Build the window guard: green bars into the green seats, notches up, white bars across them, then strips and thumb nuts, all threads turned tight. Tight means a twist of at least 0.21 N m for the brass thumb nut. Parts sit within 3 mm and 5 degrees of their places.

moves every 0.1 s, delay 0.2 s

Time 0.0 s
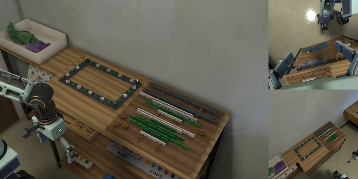C543 R428723407499600500419500559138e347621414

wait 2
Re499501493
Re499502489
Re499502488
Re499502487
hold
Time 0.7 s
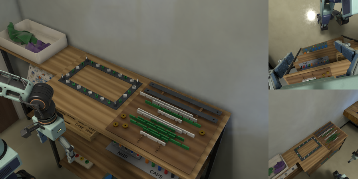C543 R428723407499600500419500559138e347622410

Re500501494
hold
hold
B501500500
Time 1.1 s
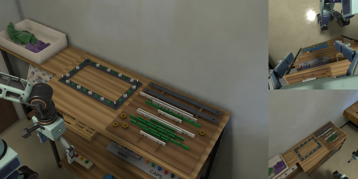C543 R429723407499600500420500559138e347622407

B507497501
B520493503
B534488505
B546485507
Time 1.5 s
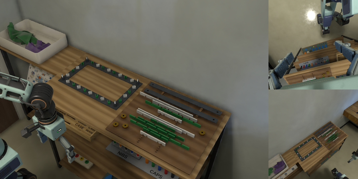C543 R430723409500600500419500559138e350622409

B553482509
B556481509
B555481508
B550483508
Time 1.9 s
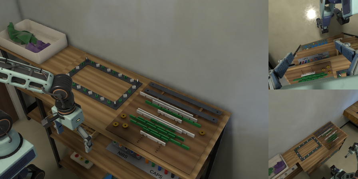C543 R448723423500600500418500557138e369622422

B540486507
B528490505
B514495502
hold
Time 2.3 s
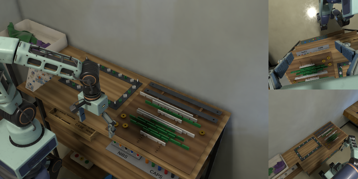C543 R466723438499600499417500555138e385622434

hold
hold
hold
hold
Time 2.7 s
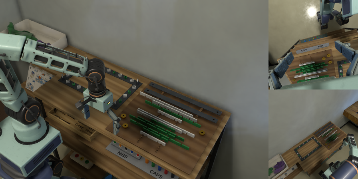C543 R467723439499600500417500555138e386622434

R500499500
R500495500
R500491500
R501487501500499500500
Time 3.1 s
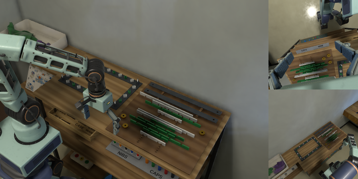C543 R467722439499600500417500555138e385622434

R504487503500498500460
R512492510500494500460
R520497518500489500460
R527500524500486500460
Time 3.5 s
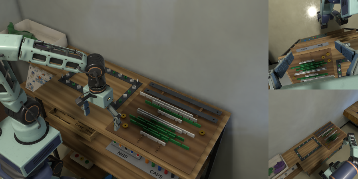C543 R469718441500600500414500551131e386622435

R531500527500484500460
R533500529500482500460
R534500530500482499460
R532500527500482499460
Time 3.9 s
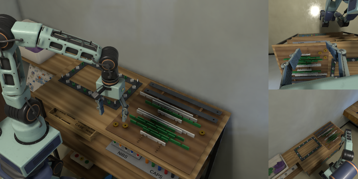C543 R483718452499600500404499529076e400622458

R532500527500482499460
R533500529500483499465
R533500529500482499500
R532502528501482499500
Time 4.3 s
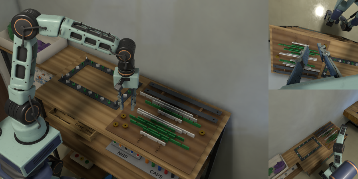C543 R497718464499600499400499503018e413627474

R532505527501483499500
R532513528500483500500
R532522529500483500500e530522518
R532530529501482499500e530525517
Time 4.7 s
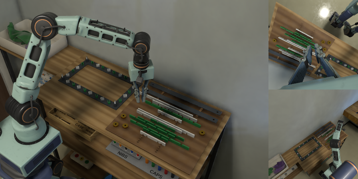C543 R511720476499600499403499476012e426635482

R532534528501482499500e530527515
R532536528500482499500
R533537529500483499500
R532536528501483499500
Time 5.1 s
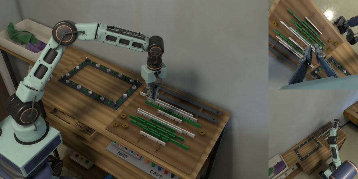C543 R526735489498600499413498451012e440648489

R533537528501482499500
R533536529501482498500
R532536528501483498500
R529535525500485499500
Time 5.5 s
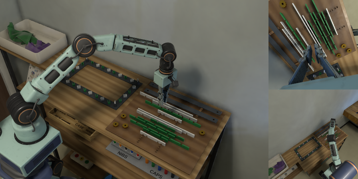C543 R540751501498600500429499429012e455665491

R525536521500487499500
R516533513501492498500
R507529506501497498500
R503520502500499499500
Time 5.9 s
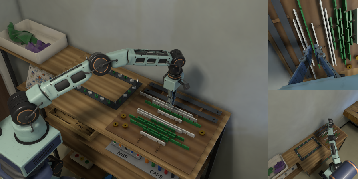C543 R550766510499600500444499417012e466686489

R502511501
hold
hold
hold
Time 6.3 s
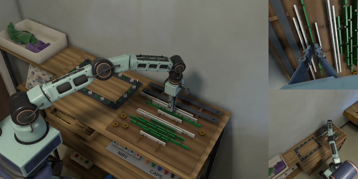C543 R551772510499600500445499417012e467690490

hold
R501502498
R501504497
R501507497
R501508497
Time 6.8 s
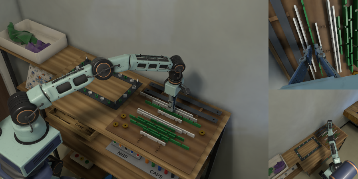C543 R551773510500600500444500417012e467690490

R502510498500501501500
R502510498
R501508499
R499504500500500500488
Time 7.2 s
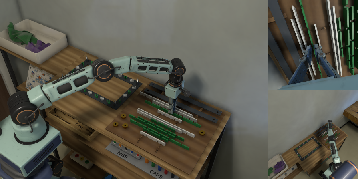C543 R552776509499600500444499417012e468693488

R499503500
hold
hold
hold
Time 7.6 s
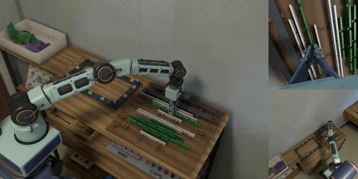C543 R552778509499600500444499417005e468694489

R500501500
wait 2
R500497500
R500490500
R500478501
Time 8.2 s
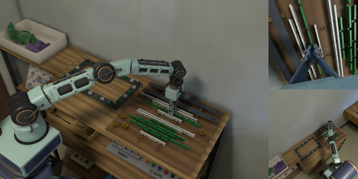C543 R552778509499600500444499417004e468694489

R498471502e494486503
R488476508500502500500e486477513
R477486515500505500500e478467520
R465494523500507500500
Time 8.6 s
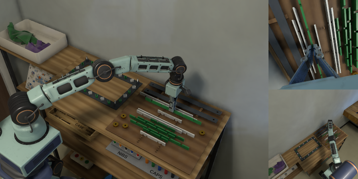C543 R551770509499600500443499418004e465687491

R458497528500508500500
R455498530500509500500
R455499529500509501500
R453499530500509501500e466480522
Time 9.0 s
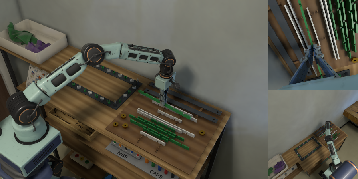C543 R535767520500600500435500424004e451671502

R454499531500509501500
R454499531500509501500
R455499529500509501500
R454499530500509500500
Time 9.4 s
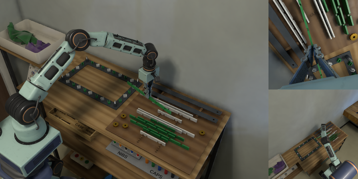C543 R515767534499600501425500434004e436662510

R454499530500509500500e466490514
R455499530500508501500e468493513
R454499530500508501500e469494511
R455499530500509501500e470495509
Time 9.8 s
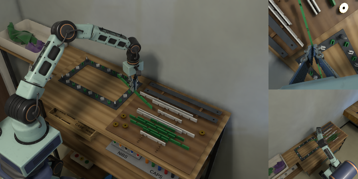C543 R495767547500600501416500445004e422657516

R455499530500509501500e471496508
R455499530500508501500e471497508
R454499531501509500500e470498507
R454499530501509500500e470500507
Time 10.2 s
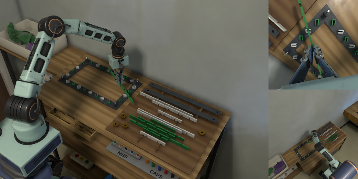C543 R476767560499600500410499457004e408656520

R453499530500508501500
R454499530500508501500
R455500530500509501500
R460499526501508501500
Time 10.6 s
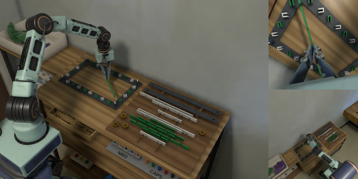C543 R456767574499600501405499470004e396656523

R466500522501506500500e479506505
R480506513501504500500
R492512506
R499512502
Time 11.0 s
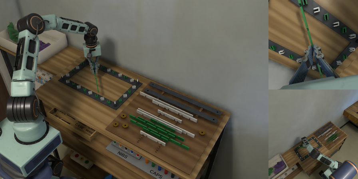C543 R440768585499600501402500480004e387659525

R500510500
R500505499
hold
R500499500
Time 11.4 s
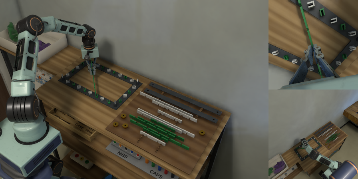C543 R439773585499600502402499481004e388661526

hold
hold
R502500500499501500500
R503502500
R504504500
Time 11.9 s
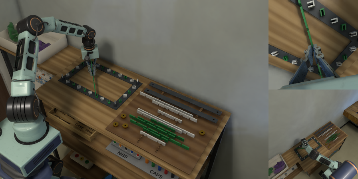C543 R439773585499600502402499481004e388661527

R503504499
R502504499501500500500
R501504499
R500503498501500500500
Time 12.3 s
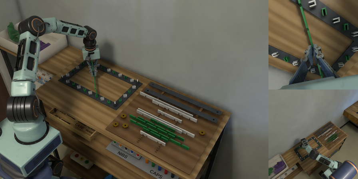C543 R440775585499600501402499482004e389662527

R500502497
R500502498
R501503499499500500500
R501504500
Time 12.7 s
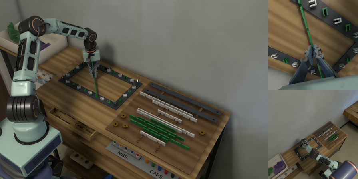C543 R440777585499600502402499482004e389662527

R500504500498500500500
R500504500
R500503500499500500500
hold
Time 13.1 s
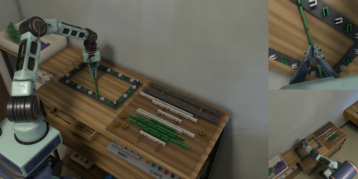C543 R440779585499600500402499482004e390664529

hold
R500500500
hold
hold
hold
R500499500
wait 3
R500500500500500500510
R500500500500500500506
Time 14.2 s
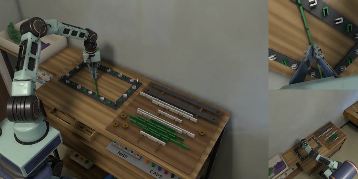C543 R440779585499600500402499482004e390665529

hold
hold
hold
R500497500
R500493499
